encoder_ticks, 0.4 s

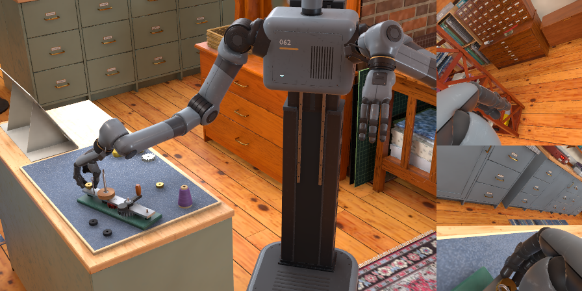R joints 2 24 26 80 -12 -77 67, 415 -668 73, 0 0 -100, -1 -100 0, 23, tips 17 28 124, 25 67 124, 6 68 124, -13 41 66. L joints 44 64 -19 128 59 -98 53, 564 218 442, 0 1 -100, -100 1 0, 96, tips 17 13 122, 29 -106 123, 6 -107 125, -18 -107 121. Torso joints 719. Base. Camera 1977 253 1094, -85 -26 -45, -27 96 -3
2074,2326,2341,2960,1907,1177,2813,23,17,28,124,25,67,124,6,68,124,-13,41,66,2549,2781,1836,3501,2723,930,2649,96,17,13,122,29,-106,123,6,-107,125,-18,-107,121,719,0,0,2048

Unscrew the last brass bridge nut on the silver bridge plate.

2056,2330,2339,2976,1930,1201,2772,4,18,41,120,25,62,123,6,61,122,-13,41,64,2549,2782,1837,3502,2723,930,2650,96,17,13,122,29,-106,123,6,-107,125,-18,-107,121,719,0,0,2048
